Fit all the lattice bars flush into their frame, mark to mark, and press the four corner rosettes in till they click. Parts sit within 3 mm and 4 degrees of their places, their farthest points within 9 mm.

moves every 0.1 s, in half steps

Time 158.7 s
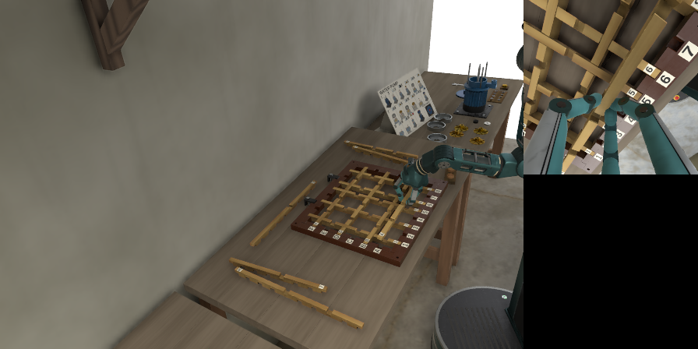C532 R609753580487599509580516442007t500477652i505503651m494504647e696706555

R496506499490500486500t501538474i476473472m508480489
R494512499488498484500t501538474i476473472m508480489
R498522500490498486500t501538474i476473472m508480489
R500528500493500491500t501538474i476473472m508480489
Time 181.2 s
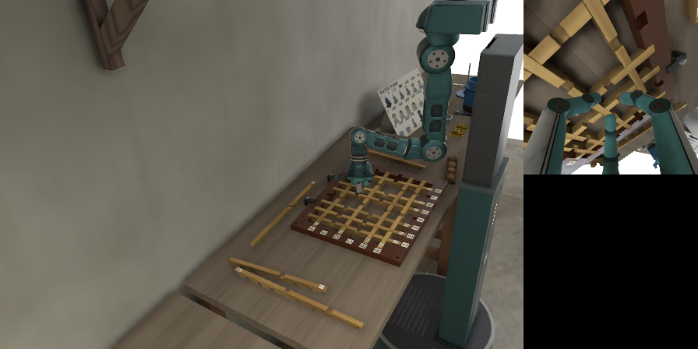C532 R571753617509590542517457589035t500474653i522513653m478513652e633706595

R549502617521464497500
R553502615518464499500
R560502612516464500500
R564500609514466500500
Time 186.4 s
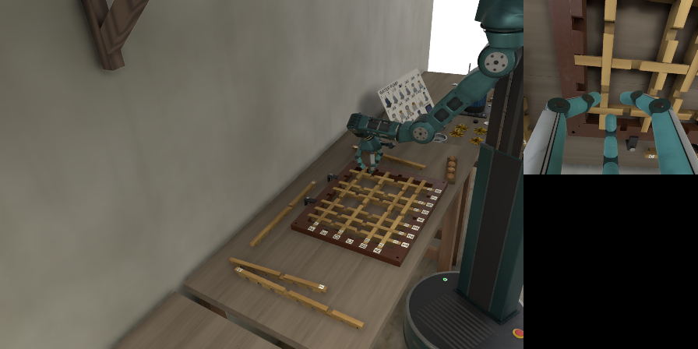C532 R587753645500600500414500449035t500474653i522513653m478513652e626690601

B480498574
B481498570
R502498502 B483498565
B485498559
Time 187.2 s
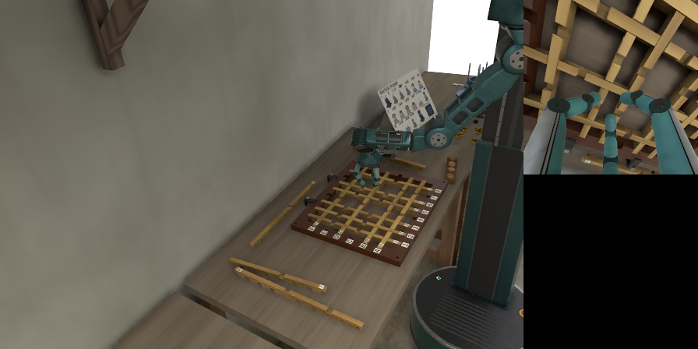C532 R582753618500600500435500424035t500474653i522513653m478513652e633690589

B493499529
R500500500 B495499522
B497499515
R500502502
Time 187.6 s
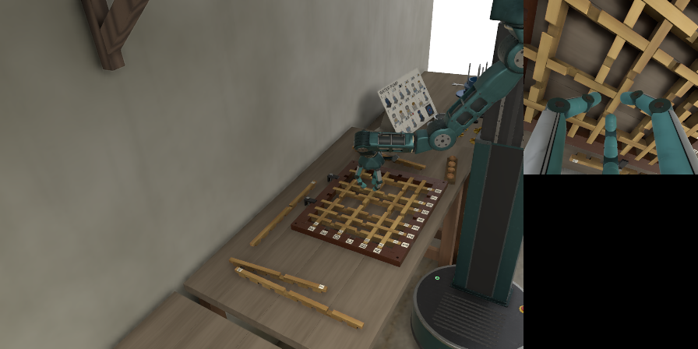C532 R582753613500600500440500420035t500474653i522513653m478513652e635690586

B502499503
B509499501
B517499501
B525499503
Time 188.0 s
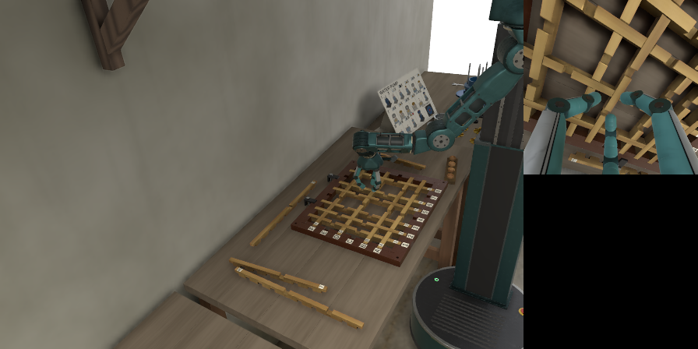C532 R580753613500600499439500421035t500474653i522513653m478513652e633690585

B532499507
R497500495 B539500508
B546500509
B552500508
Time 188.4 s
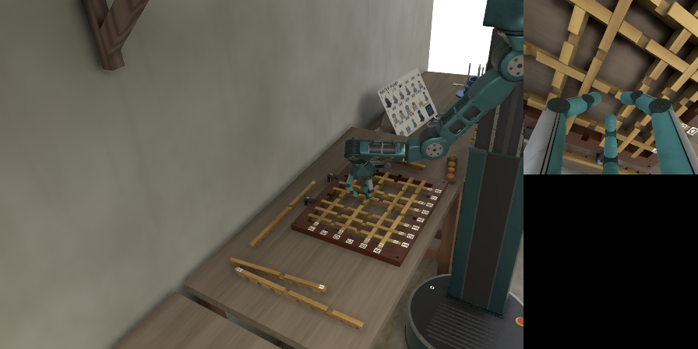C532 R569753598500600500439500421035t500474653i522513653m478513652e624690572

B558501508
B563501508
B567501506
B570501504
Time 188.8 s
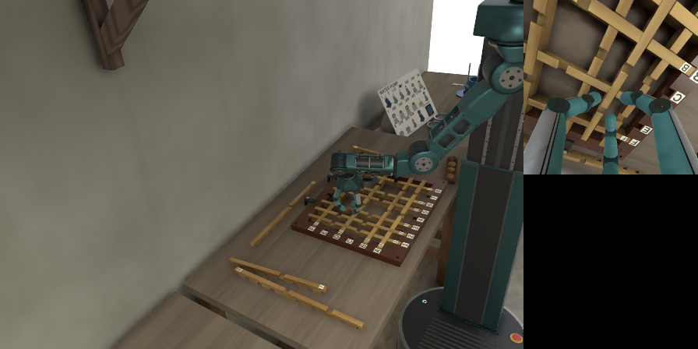C532 R555753579500600500440500420035t500474653i522513653m478513652e609690552

B572501505
B575502504
B576502503
B577501501
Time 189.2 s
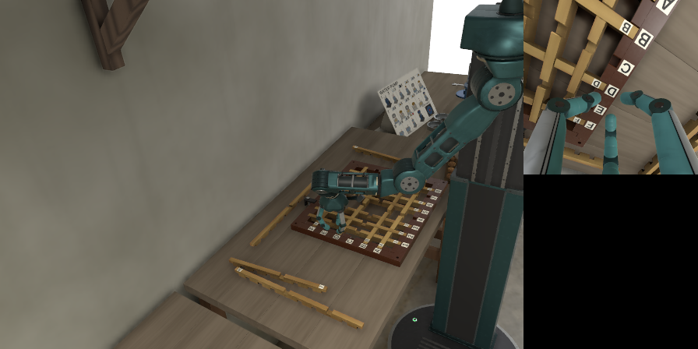C532 R537753554500600500440500420035t500474653i522513653m478513652e591690527

B576501499
B574501500
B572501501
B569501499
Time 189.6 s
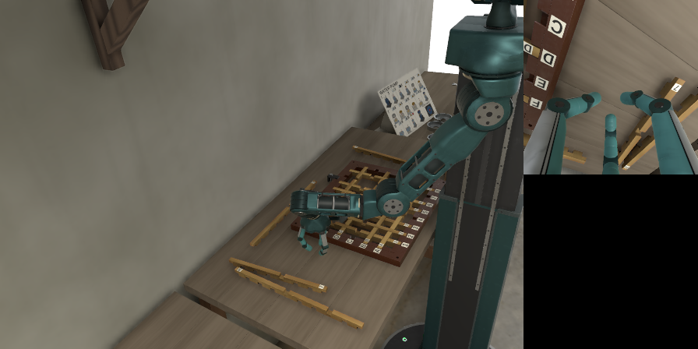C532 R516753525500600500441500420035t500474653i522513653m478513652e572690502

B566501499
B562501498
B556501498
B551501498
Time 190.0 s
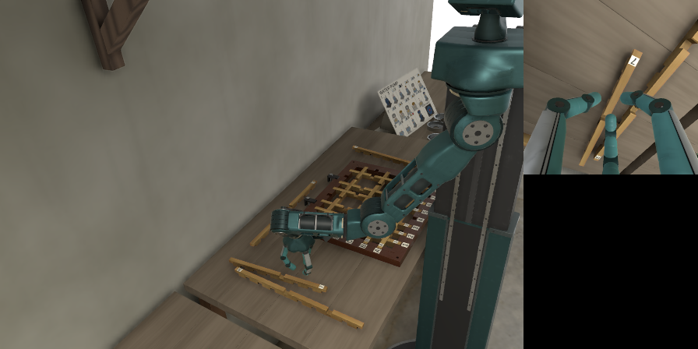C532 R501753505500600500441500419035t500474653i522513653m478513652e557690481

B544501498
B537501498
B530501498
B523501498
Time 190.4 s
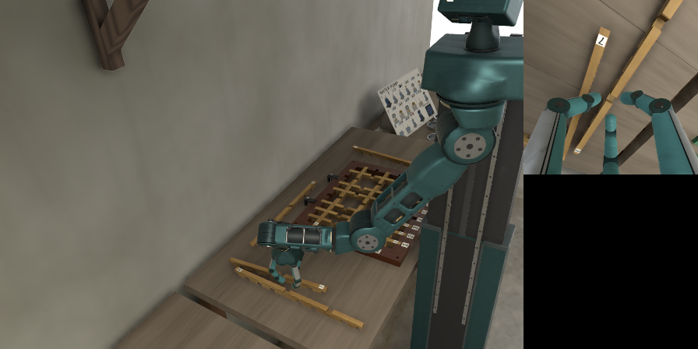C532 R493753493500600500441500419035t500474653i522513653m478513652e548690468

B515501498
hold
hold
hold
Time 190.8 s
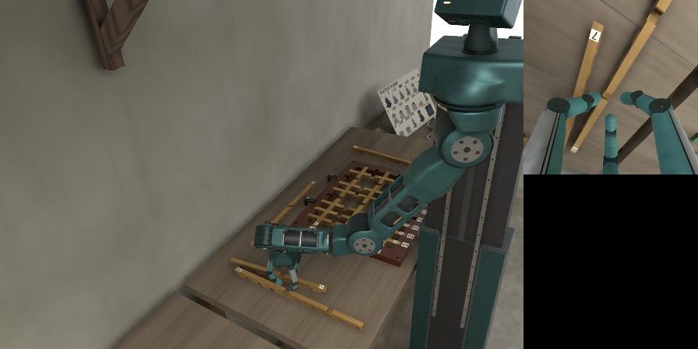C532 R492753492500600500440500420035t500474653i522513653m478513652e545690466

hold
hold
hold
hold
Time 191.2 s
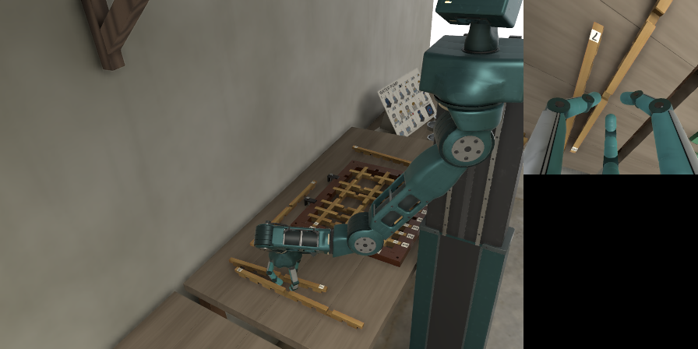C532 R492753492500600500440500420035t500474653i522513653m478513652e546690466

hold
hold
R509506495 B500500500
R514512488500498500500
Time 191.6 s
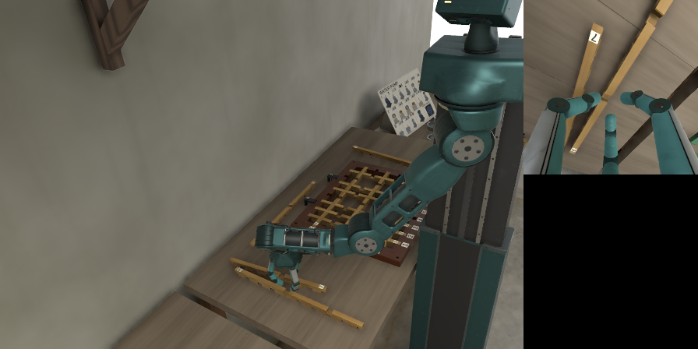C532 R492753492500600500440500420035t500474653i522513653m478513652e546690465

R512522486
R507526491
R505520497
hold
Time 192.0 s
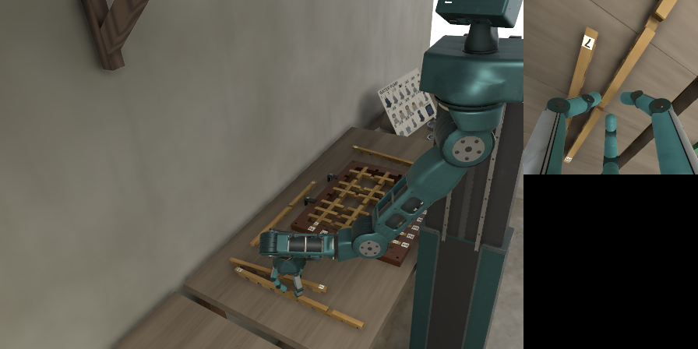C532 R494758490500600500441500419035t500474653i522513653m478513652e548692464

hold
hold
R500500500
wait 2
R498514500
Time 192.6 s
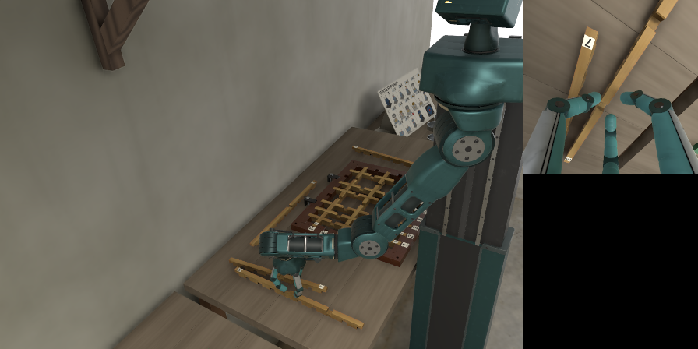C532 R494758490500600500441500419035t500474653i522513653m478513652e548692464

R496528499
R496534497
R498532498t500503500i497498500m502499500
R498524498t500505500i495497500m504497500
